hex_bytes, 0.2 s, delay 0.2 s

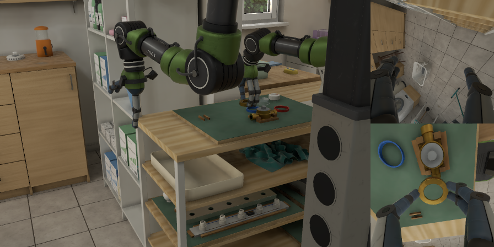R 218 407 1380, 0 100 0, 30 0 -95, 51, tips 0 -33 145, 12 34 147, -12 35 147. L -200 350 1160, -35 83 44, 49 56 -66, 126, tips 0 75 145, 12 -74 147, -12 -74 147. Base. Camera 1360, -1 34 94, 100 3 0

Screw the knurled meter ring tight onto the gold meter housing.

8938078128027FF833B708008008008008008008008008008048007FE800800800000800800800800800800800800800800800800
